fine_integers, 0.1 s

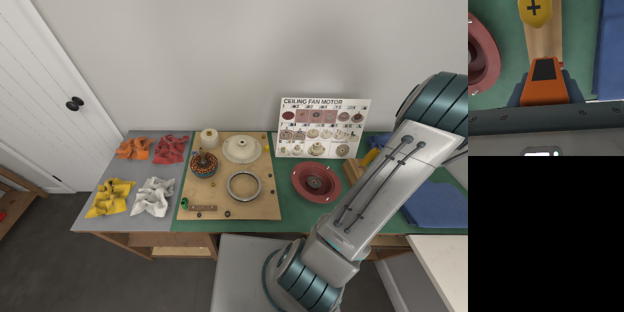R 442 -378 160, 1 0 -100, 6 -100 0, 42. Base. Camera 0 158 717, 64 7 -77, 10 -99 0
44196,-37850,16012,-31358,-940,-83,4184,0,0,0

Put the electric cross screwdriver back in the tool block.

44214,-37850,16100,-31383,-944,-70,3180,-1,0,4
